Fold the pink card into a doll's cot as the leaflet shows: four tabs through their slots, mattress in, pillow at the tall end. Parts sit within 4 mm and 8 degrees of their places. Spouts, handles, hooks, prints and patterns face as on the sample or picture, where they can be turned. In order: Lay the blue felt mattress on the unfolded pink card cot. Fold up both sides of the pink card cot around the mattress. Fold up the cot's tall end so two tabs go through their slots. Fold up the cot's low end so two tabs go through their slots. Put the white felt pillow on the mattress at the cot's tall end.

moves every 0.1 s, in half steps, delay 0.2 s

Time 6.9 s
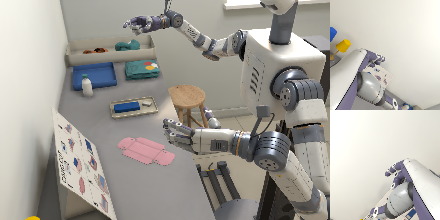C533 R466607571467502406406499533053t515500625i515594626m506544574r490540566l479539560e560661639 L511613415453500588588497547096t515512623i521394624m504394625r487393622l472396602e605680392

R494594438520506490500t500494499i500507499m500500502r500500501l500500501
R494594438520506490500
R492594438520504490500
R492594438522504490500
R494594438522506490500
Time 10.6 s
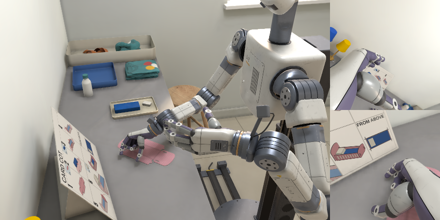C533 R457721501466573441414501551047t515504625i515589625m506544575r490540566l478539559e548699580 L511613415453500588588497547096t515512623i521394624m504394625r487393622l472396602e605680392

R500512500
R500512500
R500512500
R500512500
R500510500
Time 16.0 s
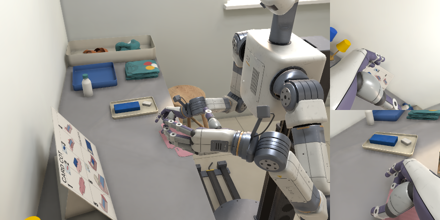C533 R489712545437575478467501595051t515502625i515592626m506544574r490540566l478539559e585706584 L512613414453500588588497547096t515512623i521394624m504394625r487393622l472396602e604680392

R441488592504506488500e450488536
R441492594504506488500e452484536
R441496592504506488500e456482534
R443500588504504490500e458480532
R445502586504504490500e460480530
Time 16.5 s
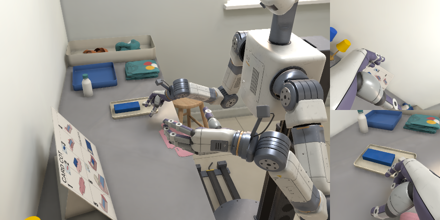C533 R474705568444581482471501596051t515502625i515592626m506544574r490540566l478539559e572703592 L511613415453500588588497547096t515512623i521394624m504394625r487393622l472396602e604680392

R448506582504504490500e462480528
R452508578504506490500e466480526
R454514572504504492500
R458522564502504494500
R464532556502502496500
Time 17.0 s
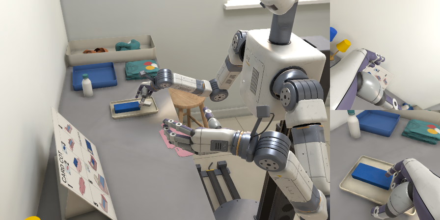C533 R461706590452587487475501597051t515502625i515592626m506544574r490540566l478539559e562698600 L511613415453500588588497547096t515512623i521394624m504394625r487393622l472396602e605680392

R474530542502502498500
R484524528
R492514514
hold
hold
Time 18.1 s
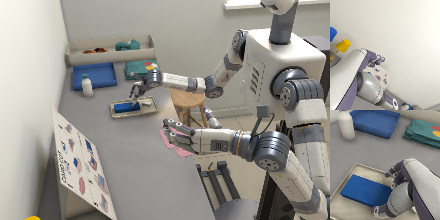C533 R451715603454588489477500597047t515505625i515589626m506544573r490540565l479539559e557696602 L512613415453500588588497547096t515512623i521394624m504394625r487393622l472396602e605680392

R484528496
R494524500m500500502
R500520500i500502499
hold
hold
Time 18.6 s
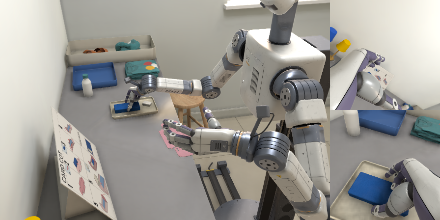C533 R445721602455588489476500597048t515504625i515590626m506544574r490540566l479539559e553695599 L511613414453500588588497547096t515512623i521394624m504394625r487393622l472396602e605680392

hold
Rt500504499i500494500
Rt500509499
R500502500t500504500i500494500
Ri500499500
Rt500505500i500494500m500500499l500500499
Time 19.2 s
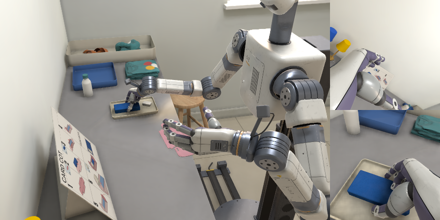C533 R445723602454588489476500597043t515507624i515586625m506544574r490540566l479539560e554696599 L511613415453500588588497547096t515512623i521394624m504394625r487393622l472396602e605680392

Rt500503500i500498500m501500500l501500500
Rt500503500i500496500m500500499l501500500
Rt500506500i501492500m500500498r500500498l500500498
Rt500509500i501489500m500500497r500500497l500500497
Rt500508500i500492500m500500497r500500497
Rm500500497r500500497l501501497
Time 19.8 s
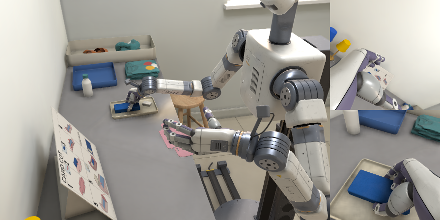C533 R445723602454588489476500597038t515510624i515582625m506544574r490540566l479539559e554696599 L511613415453500588588497547096t515512623i521394624m504394625r487393622l472396602e605680392

Rt501505500i500495500m500500497r500500497
Rt501503500i501497500m500500497l500501498
Rt501502500i501498500r500501499
Rt500502500i500499500m500500501r500501500l500500501
Rt500502500m500500502r500501502l500499502
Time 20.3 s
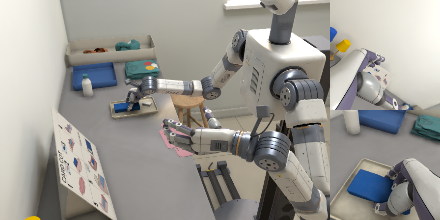C533 R445723602455588489476500597036t515511625i515580626m506544568r490540561l479540555e554696599 L511613415453500588588497547096t515512623i521394624m504394625r487393622l472396602e605680392

R500492500t500501500m500500503r500500502
R500478500t499503500i500497500
R504454498500498500500t500506499i501495499
R508432492500494500500t500509499i501492499m500500498r500501498l501501499
R520426484500486500500m500500497r500500497l501501498
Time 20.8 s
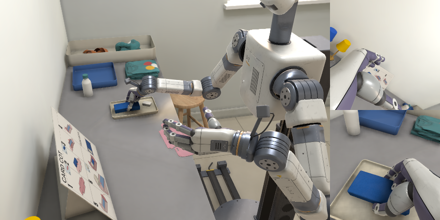C533 R445721602455588489476500597038t515510625i515581626m506544570r490541562l478540556e553696599 L511613415453500588588497547096t515512623i521394624m504394625r487393622l472396602e605680392

R532436472500476500500t500505500i500494500m500500497r500500497e516492532
R542454466500468498500t500503500i500496500r499500499l500500499
R546472462500464498500t501502500i500498500
R546484462500462500500t501502500m500500501r500500502l500500501
R546492460500462500500t500502500i500498500m500500502l500499502
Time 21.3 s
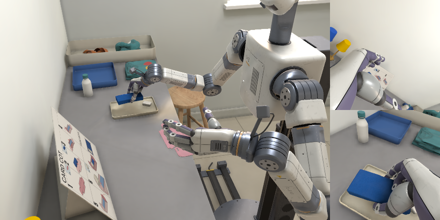C533 R451705596457588482461500592036t515511624i515580625m506544567r490541559l479540554e556694605 L511613414453500588588497547096t515512623i521394624m504394625r487393622l472396602e604680392

R546494460498460500500t500501500i500498500m500500503r500500503
R546496460498462500500i500499500m500500503l501499502
R546496460500460500500r500500502e542482540
R546496462500462500500m500500502e538478540
R544498462498462500500t500503500i500497500m500500501
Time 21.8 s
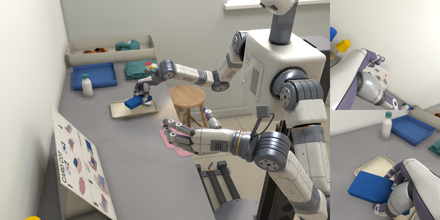C533 R464702585466588468433500574038t515509624i515581625m506544570r490541563l479539556e568692613 L511613414453500588588497547096t515512623i521394624m504394625r487393622l472396602e604680392

R544500462498460500500t500504500
R544500462500460500500m500500499r500500499
R544500460500462500500t500503500
R544500460500462498500
R546502460498462498500t500502500
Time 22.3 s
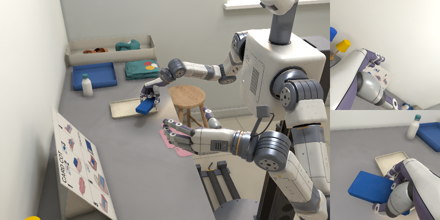C533 R476702575478588459411500546038t515510624i515582626m506544572r490541563l479539557e577687623 L511613415453500588588497547096t515512623i521394624m504394625r487393622l472396602e604680392

R546502460498460500500
R546504460498460500500
R546504458500460500500
R546506456500462500500
R548510456500462500500
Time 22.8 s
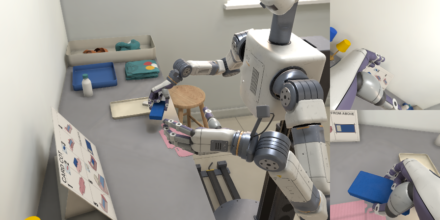C533 R488702564494588454401500513038t515510624i515582626m506544571r490541563l479539557e582680630 L511613415453500588588497547096t515512623i521394624m504394625r487393622l472396602e604680392

R548512456500462500500
R546520458498466498500
R544532460498470498500
R538538466500478500500
R528534474500486500500
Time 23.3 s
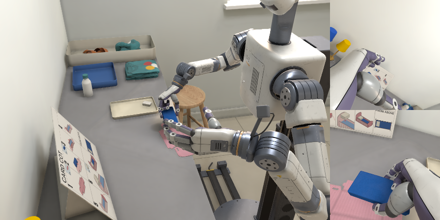C533 R501705552510588454402500479038t515510624i515582626m506544571r490541563l479539557e582674634 L511613415453500588588497547096t515512623i521394624m504394625r487393622l472396602e604680392

R516522484500492500500
R506512494
hold
R500500500
hold
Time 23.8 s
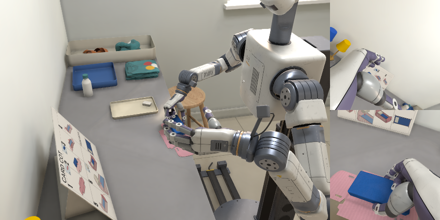C533 R507712547516588456405500467038t515510624i515582626m506544571r490541563l479539557e583675633 L511613414453500588588497547096t515512623i521394624m504394625r487393622l472396602e604680392

R500500500
R502508496
R504518490
R506528484
R506534482
R504534486498498500500
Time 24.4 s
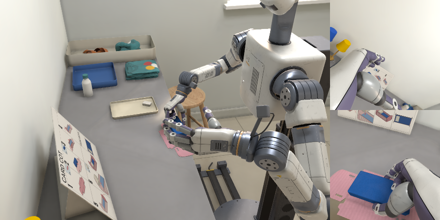C533 R508714546516588456405501468038t515510624i515582626m506544571r490541563l479539557e583677632 L511613415453500588588497547096t515512623i521394624m504394625r487393622l472396602e604680392

R502530494
R500522498
R502516500
R502510500
R500504500
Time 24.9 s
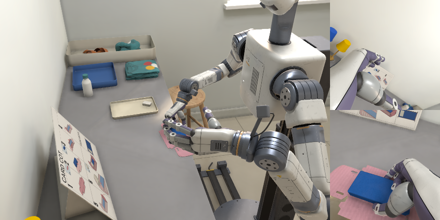C533 R509722543516588455406500467038t515510624i515582626m506544571r490541563l479539557e585680629 L511613415453500588588497547096t515512623i521394624m504394625r487393622l472396602e604680392

hold
hold
hold
Rt499501500i500499500
Rt500499500i500499500
Rt500498500i500502500
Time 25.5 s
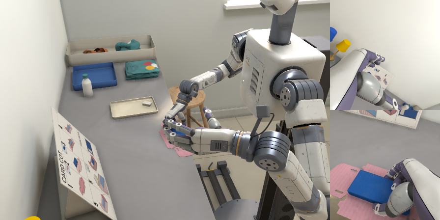C533 R509723543516588455406500467038t515510624i515582626m506544571r490541563l479539557e585681629 L511613415453500588588497547096t515512623i521394624m504394625r487393622l472396602e604680392

Rt500496500i500505500
Rt500494500i500508500m500500501r500500501l500500501
Rt500496500m500500502r500500502
Rm500500502l500500502
Rm500500502r500500502
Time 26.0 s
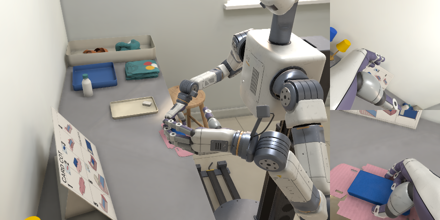C533 R509723543516588455406500467045t515505624i515587626m506544571r490541563l479539557e585681629 L511613415453500588588497547096t515512623i521394624m504394625r487393622l472396602e604680392

hold
Rm500500501
R500492502
R498478506
R500464510498500506500
R506456514492500516500
R514460514488500526500
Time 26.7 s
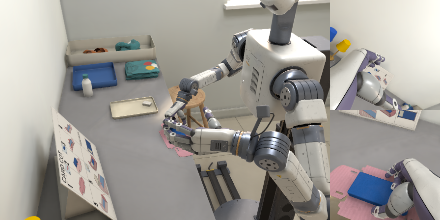C533 R508721543516588455406500467048t515503624i515590626m506544574r490541566l479539559e585680630 L511613414453500588588497547096t515512623i521394624m504394625r487393622l472396602e604680392

R518472514484498532500
R520482510482498534500
R518486510482498534500
R520488510482498534500
R518490510482498534500
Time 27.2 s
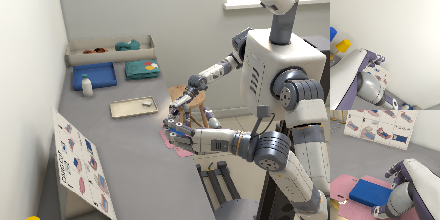C533 R511712546494583445410472468048t515503624i515590626m506544574r490541566l479539559e595671636 L512613415453500588588497547096t515512623i521394624m504394625r487393622l472396602e604680392

R518490508482498534500
R518490510482498534500
R518488510482498534500
R518488508482498536500
R516490506482498532500
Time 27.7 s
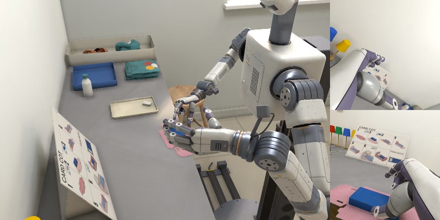C533 R515709549472569433423442472048t515503624i515590626m506544574r490541566l479539559e597658643 L511613415453500588588497547096t515512623i521394624m504394625r487393622l472396602e604680392

R514492506486498526500
R510494504490498516500
hold
hold
hold
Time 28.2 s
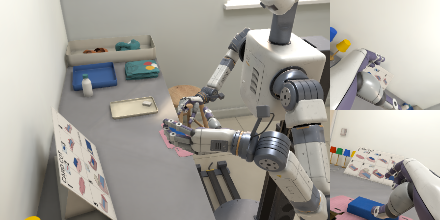C533 R519706550460553425439424479048t515503624i515590626m506544574r490541566l479539559e595656644 L511613415453500588588497547096t515512623i521394624m504394625r487393622l472396602e604680392

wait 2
Rt500499500i501503500m500500504r500499501
Rt500494500i503508500m499503520r500497512l500499504
Rt500488500i505512500m498524542r498512541l501501526
Rt500487499i505512499m498555544r497540553l497523546
Rt500491498m499552527r497564538l491557539
Rm500537507r500547515l492562514
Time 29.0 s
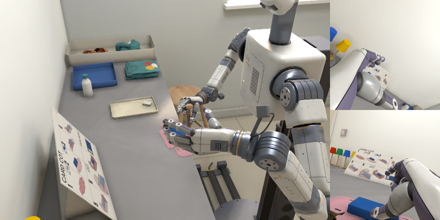C533 R518706550460552425439424479056t515499625i517596626m506544589r490538575l479538563e595656644 L511613415453500588588497547096t515512623i521394624m504394625r487393622l472396602e604680392

Rm500516500r500523500l496535497
Rr500512498l501514494
Rl501506497
Rr500505499
Li499500500m500508500r500503501
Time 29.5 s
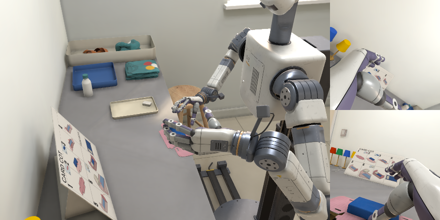C533 R518706550460552425439424479096t515488623i521604625m504606626r488602623l471600605e595656644 L511613415453500588588497547096t515512623i521394624m504394625r487393622l472396602e604680392

Li497500500m500530494r500525500l501510505
Li495500500m501552474r501555484l504540505
Li495500500m502550454r502558458l507562483
Lm502528458r502536448l506550456
Lr501511463l503522457
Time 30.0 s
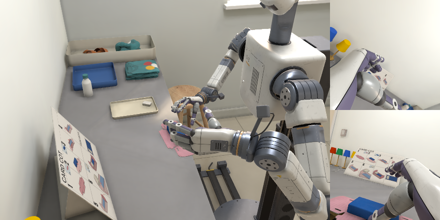C533 R518706550460553425439424479096t515488623i521604625m504606626r487607622l472604602e595656644 L511613415453500588588497547086t515512623i518395624m504428616r488424620l473412609e604680392

Ll500501478
Lr500499496l500499494
Ll501500498
Ll501500498
hold
Rt500509502i500496501m500495500r500495500l500497502 Lt500496502i500508502l500499498
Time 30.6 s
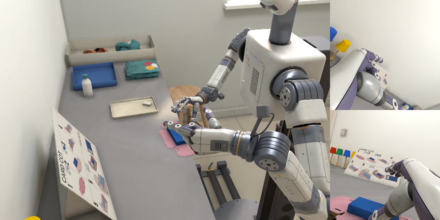C533 R518706550460553425439424479096t515488623i521604625m504606626r487607622l472604602e595656644 L511613415453500588588497547072t515512623i515395624m506456575r490459566l479462562e604680392

R500508500t500510502m500489500r500490500 L498508510498502498500t500488502i500510502
R500514500r500495500l500497502 L496518522494504494500t500488501i500509501
R498512500m500496500r500495500l500496502 L494536546488506490500t500490500i500505500
Rm500499500l500496502 L492550564484508486500t500494500i500504500
L490562578480510482500t500504499m500500499l500500499
Rt500501500i501507498 L488566582478510480500t500506498
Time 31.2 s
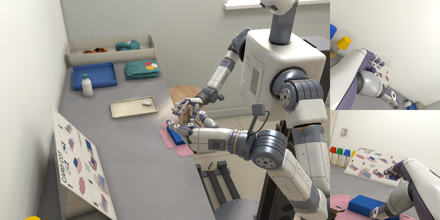C533 R518708550460552425439424479084t515497625i520596627m504596626r488599622l472599605e595658643 L511617419455506589589496545054t515500626i515406625m506456575r490459566l479461560e605680392

Rt500507501i500504499m500498500 L484568582478510478500t500501499i500502500
Rt500500499i500502499m500500499 L482566578478512480500t500491501i500508501m500500499r500500498l501500499
Ri500501499 L478568578478512480500t500499500i500501500m500500501r500501500l501500500
Rt500497499m500501500 L476568578478512480500t500494500i500506500m500500499r500500499l500500499
L476568580478510480500t500501499i500496499m500500501r500500501l500500501e438474484
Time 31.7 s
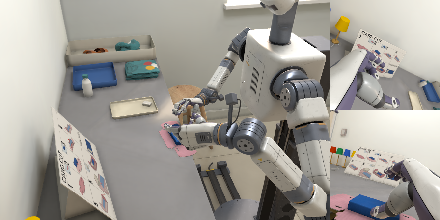C533 R518708550460553425439424479080t515501625i521598627m504595625r488596622l472596606e595658643 L508635440467529590592488538050t515499625i515411626m506456573r490459566l478461559e606674387

L476566582478510480500e420494500
Ri500505498 L483568588478510480500e408508519
Rt500506501i500506499m500498500 L489568592478512480500e404520533
Rt500500501m500499500 L497568594478512480500e406526545
Rt500498500i501502499 L501568596478512480500
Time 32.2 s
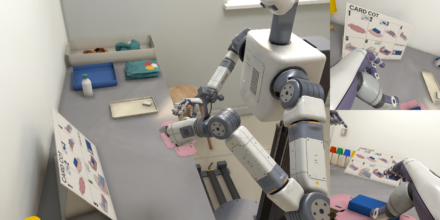C533 R518708550460553425439424479082t515498624i520595627m504596625r488596622l472596606e595658643 L503653461483551584592478532050t515497624i515410625m506456574r490460566l478461560e589670385

Ri500497499m500501500 L503568592478512480500
L501570590478512480500
Rt500502500i500501500 L495570588476510480500
Rt501500500i500499500 L491570588476510480500
L489568588478512480500
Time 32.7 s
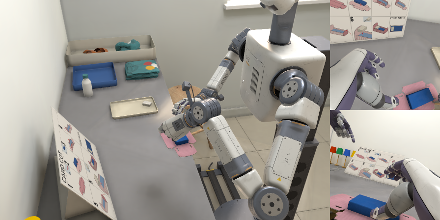C533 R518708550460553425439424479083t515498624i521597625m504596625r488596622l472596606e595658643 L503672485502568574591468527050t515498624i515409625m506456574r490460566l478461560e566677399

Rt500499500 L489568588478512480500
L489568586478510480500
L487570588478510480500
L487570588480512480500e444486582
L489570588480512482500e442472578
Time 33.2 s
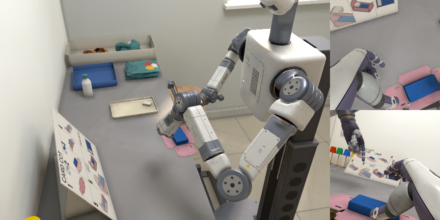C533 R518708550460553425439424479083t515498624i521596625m504596625r488596622l472596606e595658643 L501691507522579557586457526050t515498624i515409625m506456574r490460566l478461560e548681421

L488566582480510482500e450474584
L488564580480508482500e463484594
L490548560484506488500
L494532540490504492500
L498516518496502496500
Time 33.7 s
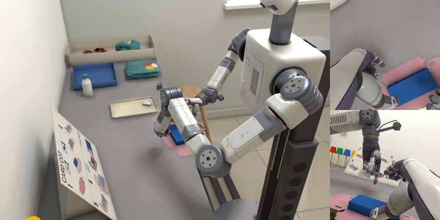C533 R518708550460553425439424479083t515498624i521596625m504596625r488596622l472596606e595658643 L499709529541582539580447527050t515498624i515409625m506456574r490460566l478461560e535676444

hold
hold
hold
hold
R498508500500500502500
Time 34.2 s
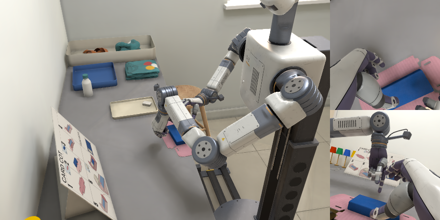C533 R518708550460553425439424479083t515498624i521596625m504596625r488596622l472596606e595658643 L498713534545582534579445528050t515498624i515409625m506456574r490460566l478461560e534675451

R494518500
R490528498
R490532498
R492528500502498500500
R496520500
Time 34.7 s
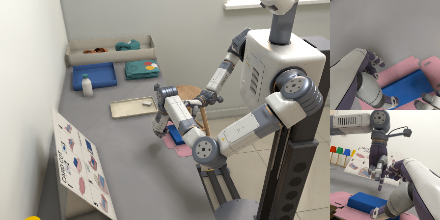C533 R517711550459552425440423479083t515498624i521596625m504596625r488596622l472596606e594661642 L498713534545582534579445528050t515498624i515409625m506456574r490460566l478461560e534675451

R500514500
R502510500
hold
hold
hold
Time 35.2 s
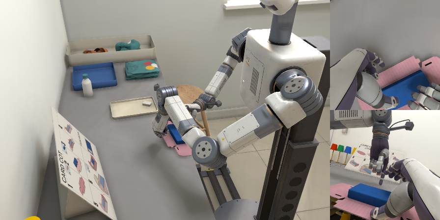C533 R516716550460553425440423478082t515498624i521596625m504596625r488596622l472596606e593664640 L498713534545582534579445528050t515498624i515409625m506456574r490460566l478461560e534675451

L498510500t500489500i500506500
L496520500500500498500
L496528500500500496500t500495500i500506500
L496530500502500494500t500497500i500506500
L504526502t500497500m500500499r500500499l500500499
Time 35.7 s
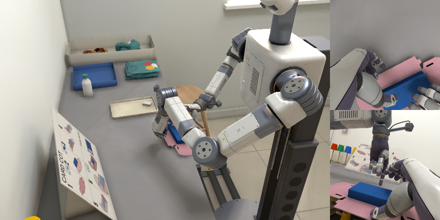C533 R516717550460553425440423478082t515498624i521596625m504596625r488596622l472596606e593664640 L498715534545582534579445528040t515490624i515414625m506456574r490460566l478461560e534676451

L510518504t500498500m499500500r501500500l501500500
Rt500499500 L512508504t500496500i500506500m500500499r500500499l501500499
L510504504t500501500i500501500m500500501r500500501l500501500
Lt500501500i500499500
hold
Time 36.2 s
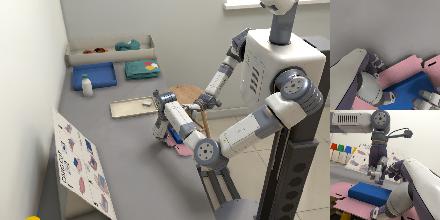C533 R516717550460553425440423478082t515498624i521596625m504596625r488596622l472596606e593664640 L499720534548581535577443527032t515486624i515421625m506456574r490460566l479461559e536678451

hold
Lr500500499
Rt500501500 Lm500500499
R498494500500502498500
R494484498502502496500
R484472492504500490500
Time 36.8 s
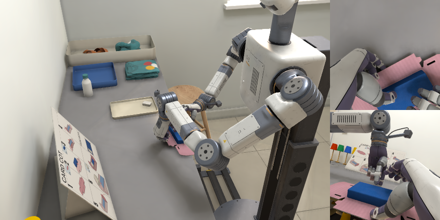C533 R516717550460553425440423478083t515498625i521596625m504596625r488596622l472596606e593664640 L500720535548581535577443527034t515487624i515420625m506456575r490460566l478461559e536678452

R466462488506500480500t500499500
R450464482508500474500
R440474478510500474500 L500500500
R442490478510500476500
R450504482508500478500
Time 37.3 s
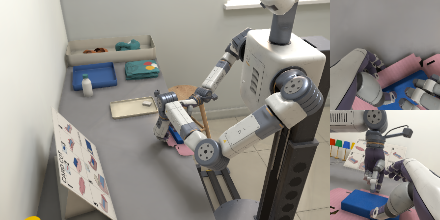C533 R510710547467561428430433476083t515498625i521596625m504596625r488596622l472596607e590661642 L500720535548581535577443527034t515487624i515420625m506456574r490460566l478462559e536678452

R464514488506500484500
R476518494
R486518496
R492518498500500500500
R494518498t498500500
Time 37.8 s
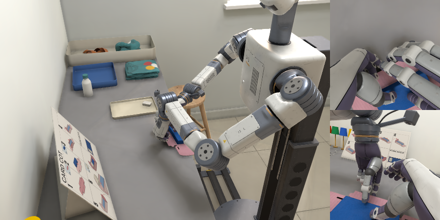C533 R499711544478569432420446472083t516497625i521596625m504596625r488596622l472596607e582665640 L500720535548581535577443527034t515487624i515419625m506456574r490460566l478462559e536678452

R498520498
R500518498 Li501504500
Rt494497499 Li501505500
Rt492494498 Li501506500
Rt491492498
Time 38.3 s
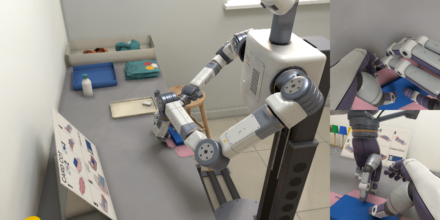C533 R498713543478569431420447472079t520502625i521596625m504596625r488596622l472596607e579666640 L500720534548581535577443527036t515487624i515417625m506456574r490460566l478462559e536678452

Rt490491498 Li501506500
Rt489490498 Li501506500
Rt488490498 Li500506500
Rt488489498 Li500506500
Rt487489497 Li500506500
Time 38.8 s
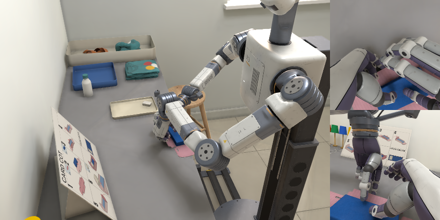C533 R498714543478569431420447472078t519503625i521596625m504596625r488596622l472596607e579666640 L500720534547581535577443527035t515487624i515418625m506456574r490460566l478462559e536678452

Rt487488497
Rt486487496
Rt485487496
Rt485487496 L502500500498500502500
Rt485487496 L504500498496498512500
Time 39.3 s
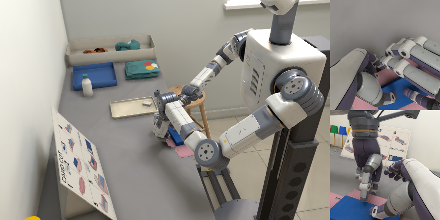C533 R498713543478569431420447472079t518501625i521596625m504596625r488596622l472596607e579666640 L500720534547581535577443527034t515487624i515420626m506456574r490460566l478462559e536678452

R502516504502500502500t485487496 L506498498492498522500
Rt484486495 L510498500488498530500
L514498502486500534500
Rt483486495 L514498506486500536500e498498498
L514500506486500536500e498496504
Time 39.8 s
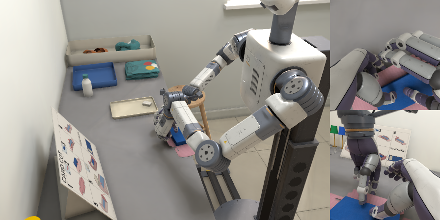C533 R498713543478569431420447473080t517501625i521596625m504596625r488596622l472596607e580667639 L501720534535588531584455530033t515487624i515421626m506456574r490460566l478462559e537679450

Rt483487495 L514502506486500536500i501503499e500500508
Rt483487494 L516504508488500534500e502502512
L514504508488500530500i500502499
L512508506490500524500
Rt483488494 L506512504494500514500i499501500
